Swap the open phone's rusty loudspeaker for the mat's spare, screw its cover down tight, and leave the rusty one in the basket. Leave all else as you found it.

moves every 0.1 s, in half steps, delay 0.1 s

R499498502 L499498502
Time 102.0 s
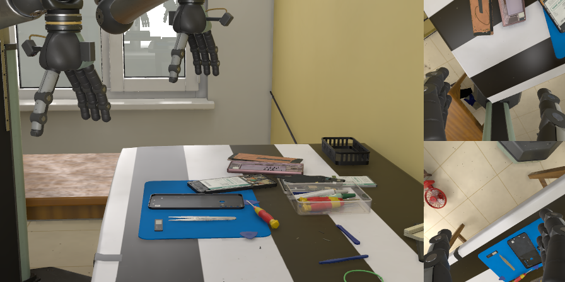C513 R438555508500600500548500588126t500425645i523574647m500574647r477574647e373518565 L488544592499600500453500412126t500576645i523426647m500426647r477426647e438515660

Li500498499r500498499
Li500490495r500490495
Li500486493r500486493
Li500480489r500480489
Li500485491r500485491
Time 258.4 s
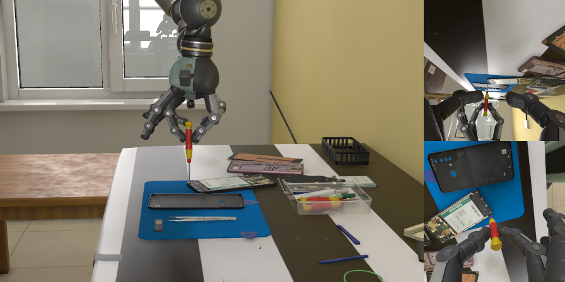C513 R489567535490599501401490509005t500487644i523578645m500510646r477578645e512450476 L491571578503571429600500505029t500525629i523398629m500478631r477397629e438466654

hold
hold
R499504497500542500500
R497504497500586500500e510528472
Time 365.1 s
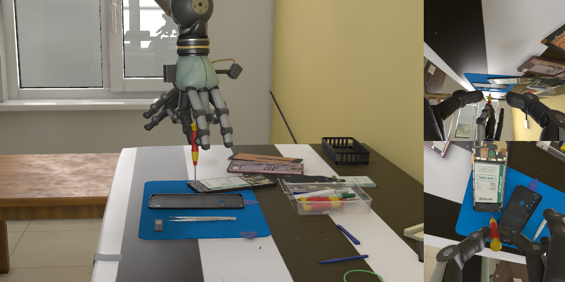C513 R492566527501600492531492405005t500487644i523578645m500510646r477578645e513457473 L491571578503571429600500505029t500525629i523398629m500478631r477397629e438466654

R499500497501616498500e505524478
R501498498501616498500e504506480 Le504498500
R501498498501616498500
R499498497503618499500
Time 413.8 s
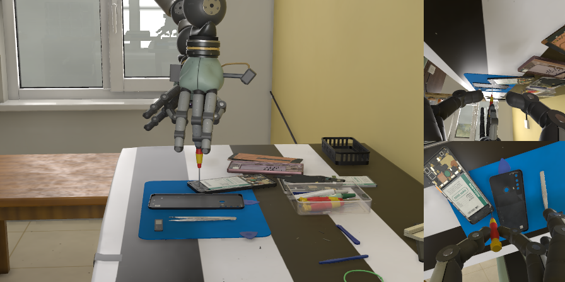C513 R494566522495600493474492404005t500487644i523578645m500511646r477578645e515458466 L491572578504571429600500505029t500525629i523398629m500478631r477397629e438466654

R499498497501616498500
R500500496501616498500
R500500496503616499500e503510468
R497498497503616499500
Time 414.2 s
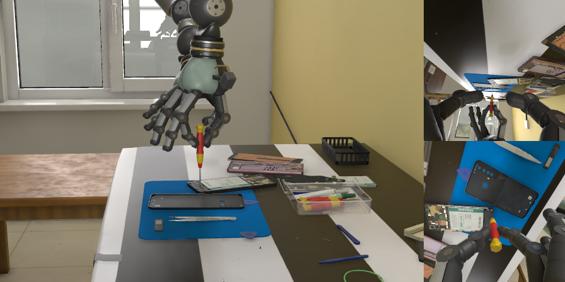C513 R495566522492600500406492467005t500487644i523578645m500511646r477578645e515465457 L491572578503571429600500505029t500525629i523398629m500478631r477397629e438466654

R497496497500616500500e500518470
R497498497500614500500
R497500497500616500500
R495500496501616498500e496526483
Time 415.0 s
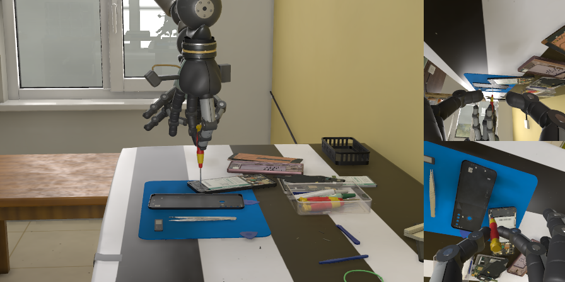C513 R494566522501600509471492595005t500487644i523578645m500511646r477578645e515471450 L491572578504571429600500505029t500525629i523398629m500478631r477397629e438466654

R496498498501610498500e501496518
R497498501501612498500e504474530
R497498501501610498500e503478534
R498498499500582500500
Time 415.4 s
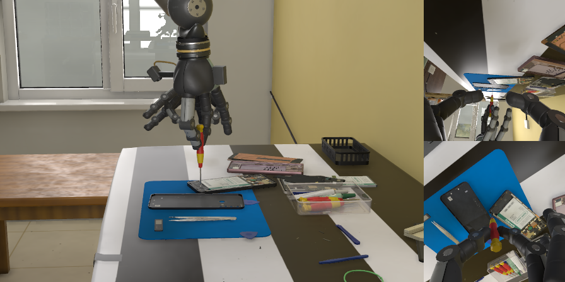C513 R494566522507600505550492586005t500487644i523578645m500511646r477578645e515470454 L491572578504571429600500505029t500525629i523398629m500478631r477397629e438466654

R497498497500538500500
hold
hold
R498500499
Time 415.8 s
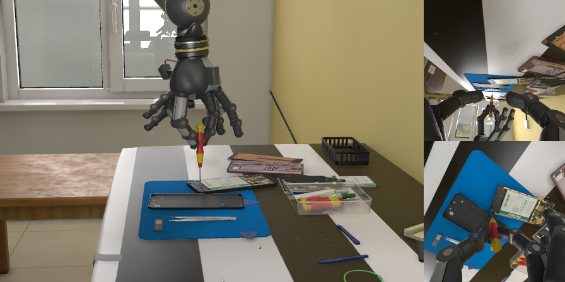C513 R494566522508600503571492569005t500487644i523578645m500511646r477578645e515469457 L491571578504571429600500505029t500525629i523398629m500478631r477397629e438466654

R497506501e502490505
R497510501e502490505
R500508500e501490509
R499508497e501488507
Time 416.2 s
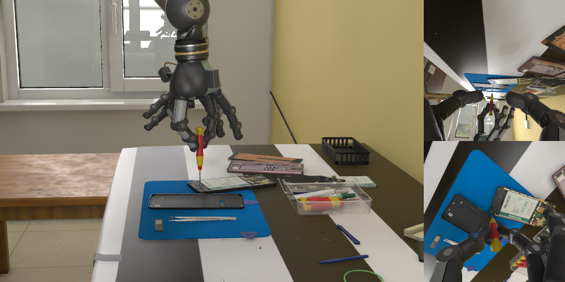C513 R494567522508600503571492570005t500487644i523578645m500511646r477578645e515468458 L491571578504571429600500505029t500525629i523398629m500478631r477397629e438466654

Re500494504
R499504497
hold
hold
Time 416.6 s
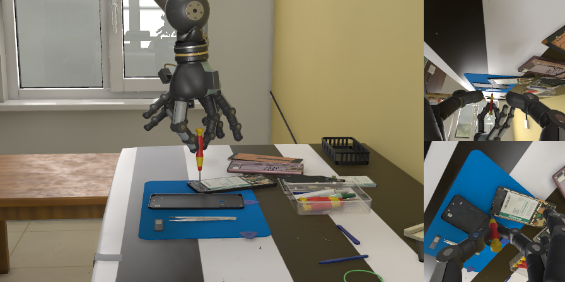C513 R494568522508600503571492570005t500487644i523578645m500511646r477578645e515466459 L491571578504571429600500505029t500525629i523398629m500478631r477397629e438466654

R499498497
R499492497
hold
R499496497
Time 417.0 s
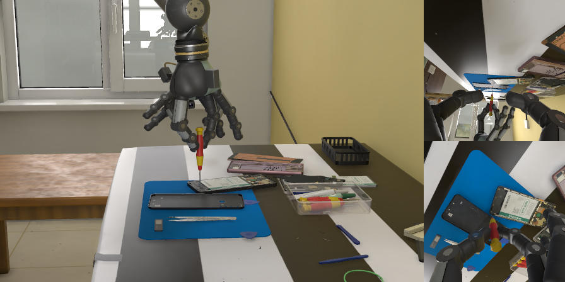C513 R494567522508600503571492570005t500487644i523578645m500511646r477578645e515466459 L491572578503571429600500505029t500525629i523398629m500478631r477397629e438466654

hold
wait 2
R499500497
R499504497
R499506497
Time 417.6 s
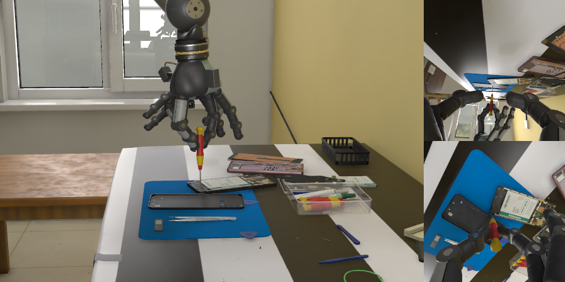C513 R494567522508600503571492570005t500487644i523578645m500511646r477578645e515466458 L491571578504571429600500505029t500525629i523398629m500478631r477397629e438466654

R499504497
hold
hold
R499504497500452500500e502488494
R499504497500404500500
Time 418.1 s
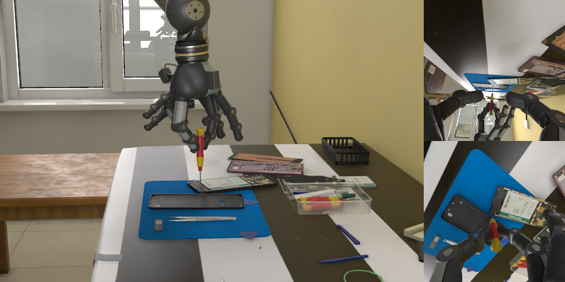C513 R494568522507600504568492573005t500487644i523578645m500511646r477578645e515466458 L491572578504571429600500505029t500525629i523398629m500478631r477397629e438466654

R500504496500386500500
R500504496499384502500e502474490
R500504496499382502500
R502504496499380502500e502468505
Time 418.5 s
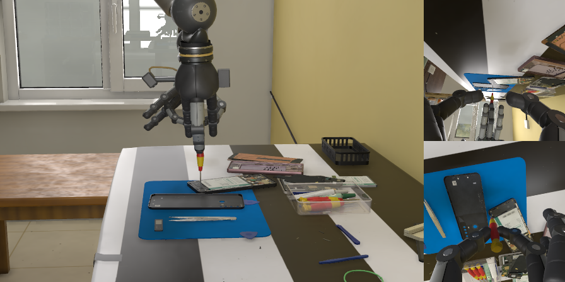C513 R494568522502600508491492599005t500487644i523578645m500511646r477578645e516461456 L491571578504571429600500505029t500525629i523398629m500478631r477397629e438466654

R501504498499382502500
R501504498500382500500
R499504497500382500500e496468531
R499504497500382500500
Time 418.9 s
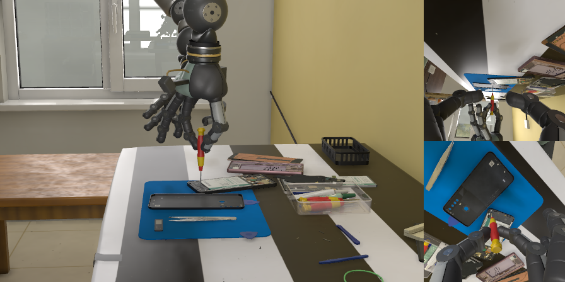C513 R495568522495600507418492556005t500488644i523578645m500511646r477578645e516454458 L491572578504571429600500505029t500525629i523398629m500478631r477397629e438466654

R498504499500382500500
R500504500497380501500e489470552
R501504498497382501500
R498504499500382500500e487480545
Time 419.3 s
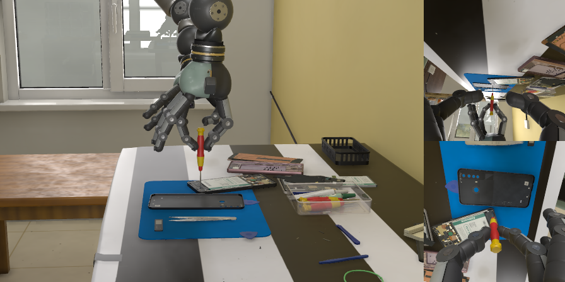C513 R495568522492600500408492463005t500487644i523578645m500511646r477578645e513445469 L491572578504571429600500505029t500525629i523398629m500478631r477397629e438466654

R496504498500382500500e493500532
R496504498500382500500e495512522
R496504498500380500500e497518518
R496504498498380499500e497518516
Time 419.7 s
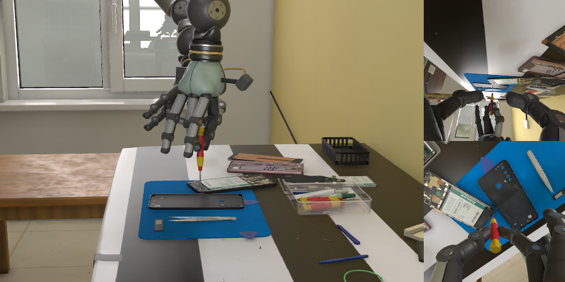C513 R495568522494600495459493409005t500487644i523578645m500511646r477578645e512444473 L491572578503571429600500505029t500525629i523398629m500478631r477397629e438466654

R496504498498382499500e498518514
R496504498499382502500e499520508
R494504498499380502500e504530495 Le503496499
R495504496500380500500e503518497
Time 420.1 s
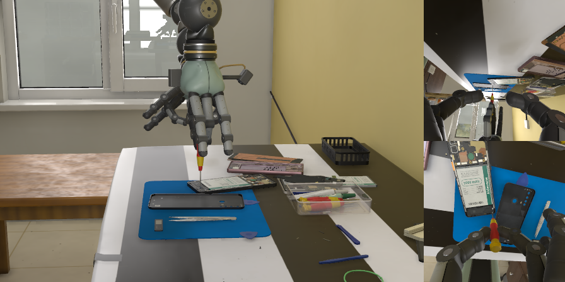C513 R495568523501600492544492410005t500487644i523578645m500511646r477578645e512447475 L491572579504571429600500505029t500525629i523398629m500478631r477397629e437467654

R495504496500380500500e501510498
R497504497498382499500e500502500
R497504497498382499500
R498504495499390502500
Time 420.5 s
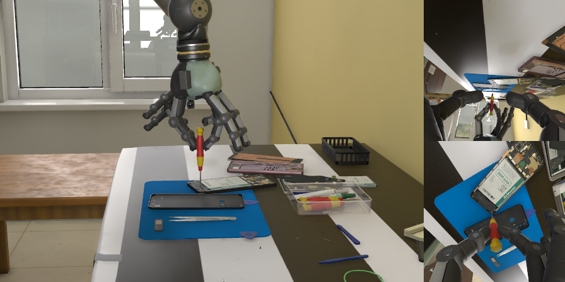C513 R494568522507600496597492477005t500487644i523578645m500511646r477578645e512449474 L491571578504571429600500505029t500525629i523398629m500478631r477397629e438467654

R498504495499430502500
R497502497500474500500
R497494497
R497486497
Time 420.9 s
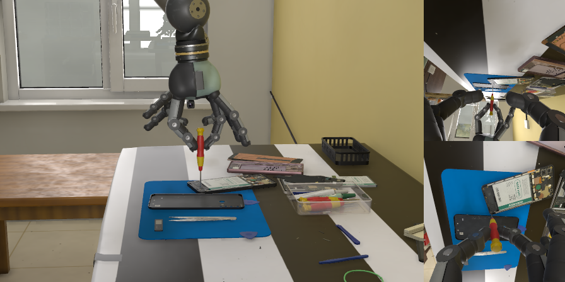C513 R494568522508600499598492519005t500487644i523578645m500511646r477578645e512445474 L491572578503571429600500505029t500525629i523398629m500478631r477397629e438466654

R499482497
R498482499
R498488499
hold
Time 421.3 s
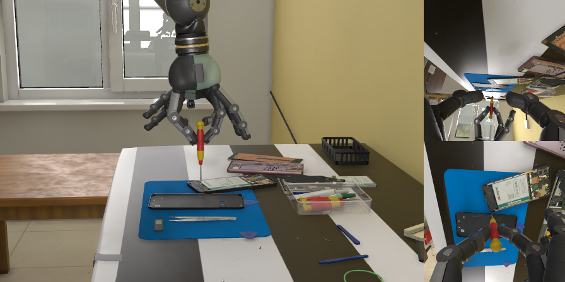C513 R494564522508600499598492519005t500487644i523578645m500510646r477578645e512442473 L491571578504571429600500505029t500525629i523398629m500478631r477397629e438466654

hold
hold
R505498504500546500500
R513498510500594500500
R518498514501610498500
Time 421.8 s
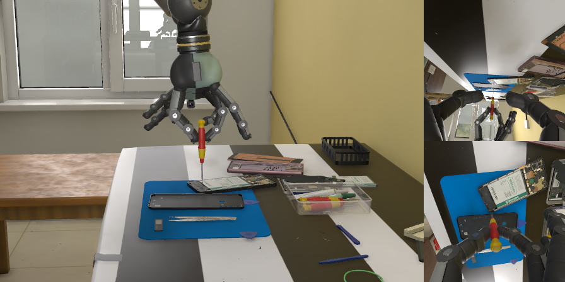C513 R495564523507600497600492495005t500487644i523578645m500510646r477578645e512443473 L491571578504571429600500505029t500525629i523398629m500478631r477397629e438466654

R523498518501610498500
R525500522503612499500
R529500523503612499500
R532502522501612498500
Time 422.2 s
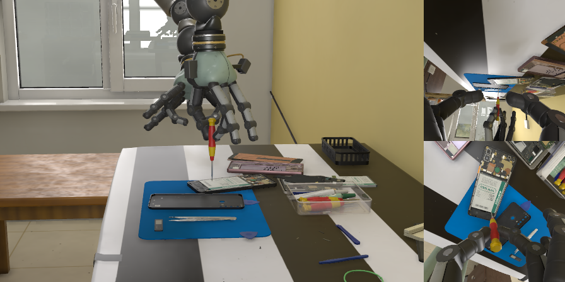C513 R501564527503600493563493423005t500487644i523578645m500510646r477578645e513450473 L491572578504571429600500505029t500525629i523398629m500478631r477397629e438466654

R531502524500612500500
R531502524503612499500
R530504521501610498500e497518503
R529506519501612498500e498514506
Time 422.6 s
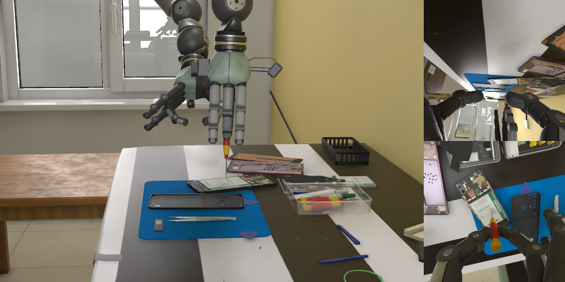C513 R509565533495600494473492404005t500487644i523578645m500510646r477578645e513459473 L491571578504571429600500505029t500525629i523398629m500478631r477397629e438466654

R524504519503610499500e501524498
R518504514503612499500e501514492
R516504509501604498500e500514489
R509502504501566498500e501512494
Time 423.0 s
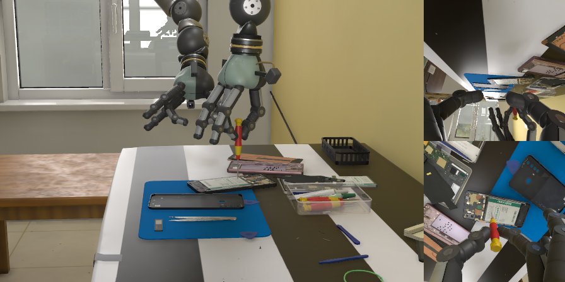C513 R513566537492600499416493446005t500487644i523578645m500510646r477578645e513462472 L491572578503571429600500505029t500525629i523398629m500478631r477397629e438466654

Re500506500
R498496499500504500500
hold
hold
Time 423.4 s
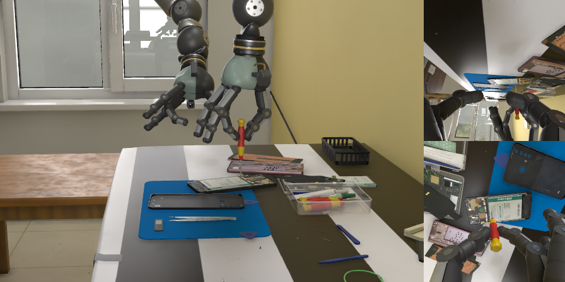C513 R514566537492600500407493463005t500487644i523578645m500510646r477578645e513464471 L491572578503571429600500505029t500525629i523398629m500478631r477397629e438466654

R501500494
R504502491
R505504493
R504502500
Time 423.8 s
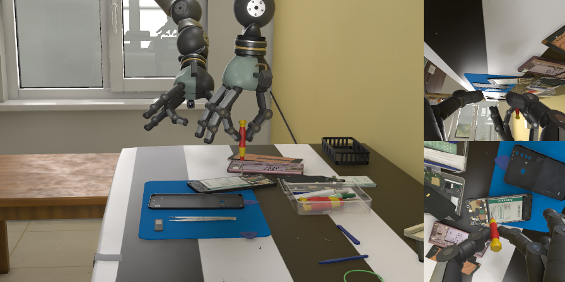C513 R515567536492600500407493463005t500487644i523578645m500510646r477578645e514464470 L491571578504571429600500505029t500525629i523398629m500478631r477397629e438466654

R504500502
R502500501
R503500499
R503500499
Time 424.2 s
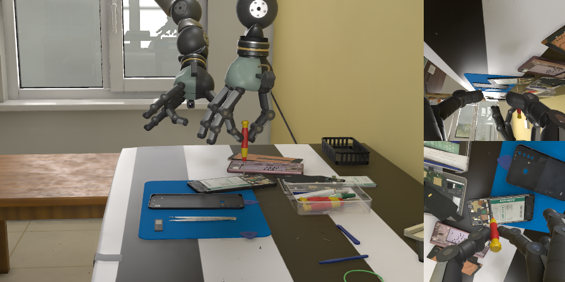C513 R516567537492600500407493463005t500487644i523578645m500510646r477578645e513464471 L491571578504571429600500505029t500525629i523398629m500478631r477397629e438466654

hold
hold
R498498499
hold
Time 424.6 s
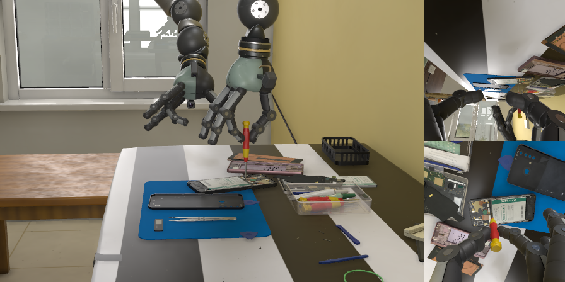C513 R516567537492600500407493463005t500487644i523578645m500510646r477578645e513464471 L491572578503571429600500505029t500525629i523398629m500478631r477397629e438466654

hold
hold
R499500497
hold
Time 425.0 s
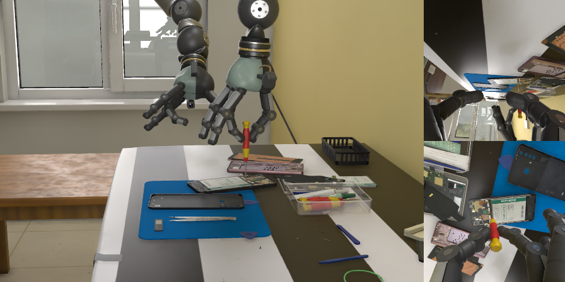C513 R516567537492600500407493463005t500487644i523578645m500510646r477578645e513464471 L491572578504571429600500505029t500525629i523398629m500478631r477397629e438466654

hold
hold
hold
R498500499
